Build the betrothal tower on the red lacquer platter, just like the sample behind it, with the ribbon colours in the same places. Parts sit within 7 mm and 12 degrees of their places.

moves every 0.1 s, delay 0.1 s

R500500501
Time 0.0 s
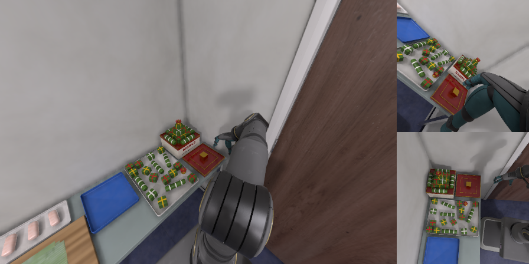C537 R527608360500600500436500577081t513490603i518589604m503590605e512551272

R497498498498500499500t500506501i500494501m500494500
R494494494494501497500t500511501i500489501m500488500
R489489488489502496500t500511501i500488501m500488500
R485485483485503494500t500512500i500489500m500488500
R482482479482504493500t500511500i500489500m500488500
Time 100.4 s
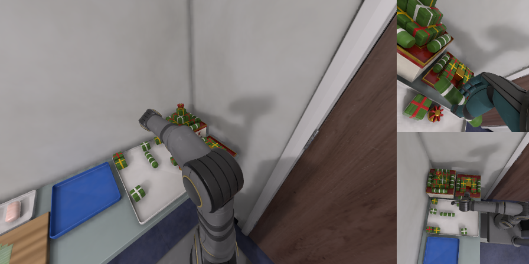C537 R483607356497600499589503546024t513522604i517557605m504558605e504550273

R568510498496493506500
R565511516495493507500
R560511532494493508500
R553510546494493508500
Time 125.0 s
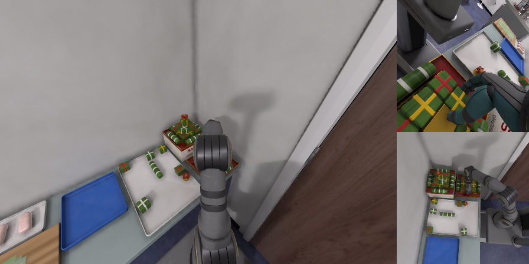C537 R512640370525595521427533440049t513509605i517570605m503570605e508557307

R456486497493500508500
R445485497492500509500
R437486496492500510500
R433488495492500510500
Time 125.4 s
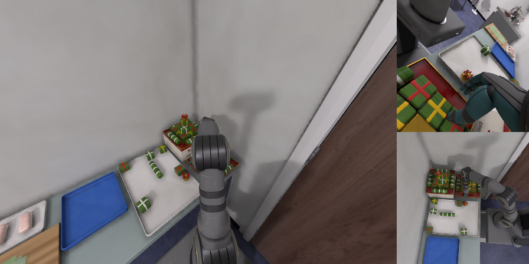C537 R497636369517598514425522438049t513509605i517570605m503570605e506558308

R432491495493501509500
R431494495493501508500
R431498495494500507500
R431502495495500507500
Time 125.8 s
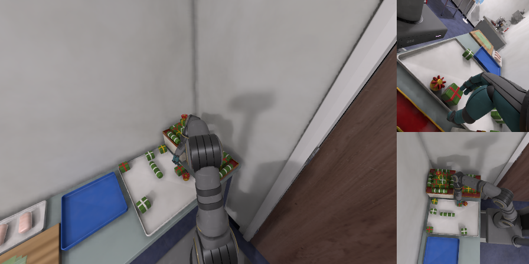C537 R477633368509599507423511437049t513509605i517570605m503570605e503560310

R431506494496500506500
R433509495497500505500
R441510495498500504500
R453509496
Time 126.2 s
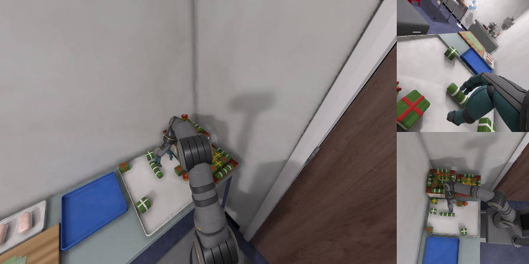C537 R452635366502600501423502437049t513509605i517570605m503570605e495565315

R471506498
R486503499
hold
hold
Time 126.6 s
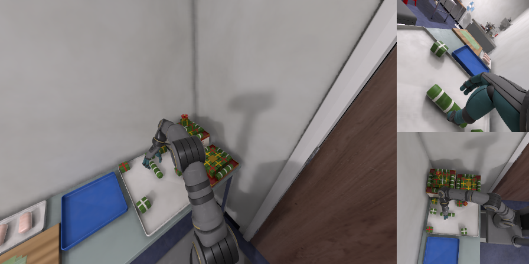C537 R442637365500600500422500437049t513509605i517570605m503570605e492567316

hold
R501510500499500500500t500503500i500497500m500497500
R501521500i500498500m500499500
R501528500t500509499i500495499m500497499
R500528501t500501500i500499500m500499500
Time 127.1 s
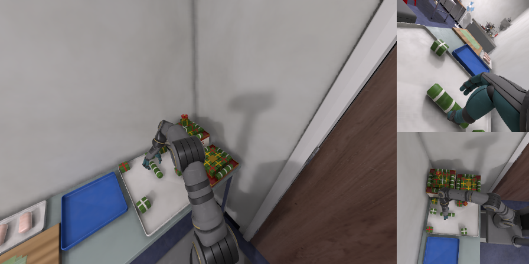C537 R442640365500600500422500437046t513510605i517569605m503569605e492568317

R500519501t500507500i500495500m500496500
Rt500497500i500501500m500499500
Ri500501500
Rm500501500
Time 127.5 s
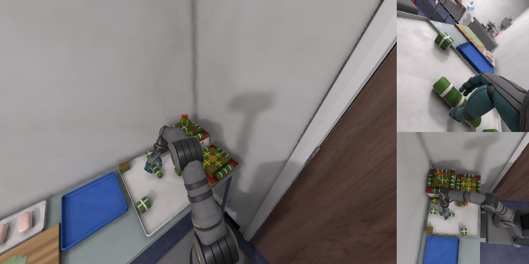C537 R442647365500600499422500437037t513515604i517565605m503566605e492570319

hold
hold
Rt500506500i500495500m500495500
Rt500512500i500489500m500489500
Rt500512500i500488500m500488500
